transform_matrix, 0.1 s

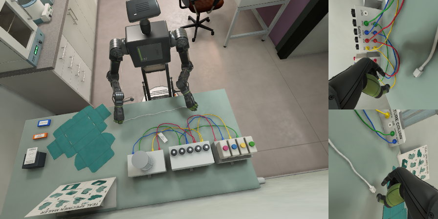R 417 -339 46, 7 -48 -88, 98 18 -2, 13, tips 15 27 124, 15 67 125, 6 43 74, -10 40 66, -21 39 60. L 421 279 80, 19 68 -71, -96 28 1, 14, tips 15 -27 124, 16 -67 125, 7 -44 74, -10 -40 66, -21 -39 60. Base. Camera 911 41 1175, -42 -1 -91, 14 99 -7
right matrix: -0.169 0.983 0.074 0.417 0.860 0.184 -0.476 -0.339 -0.481 -0.017 -0.876 0.046; gripper: 0.013; thumb: 0.015 0.027 0.124; index: 0.015 0.067 0.125; middle: 0.006 0.043 0.074; ring: -0.010 0.040 0.066; little: -0.021 0.039 0.060
left matrix: -0.206 -0.959 0.194 0.421 -0.675 0.283 0.682 0.279 -0.709 0.010 -0.705 0.080; gripper: 0.014; thumb: 0.015 -0.027 0.124; index: 0.016 -0.067 0.125; middle: 0.007 -0.044 0.074; ring: -0.010 -0.040 0.066; little: -0.021 -0.039 0.060
base: 0.000 0.000 0.000

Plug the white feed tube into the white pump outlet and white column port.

right matrix: -0.156 0.982 0.110 0.418 0.780 0.191 -0.596 -0.337 -0.606 -0.007 -0.795 0.049; middle: 0.006 0.043 0.073; little: -0.021 0.039 0.059
left matrix: -0.195 -0.964 0.182 0.400 -0.678 0.267 0.685 0.247 -0.709 0.010 -0.705 0.066; thumb: 0.015 -0.026 0.124; index: 0.015 -0.067 0.125
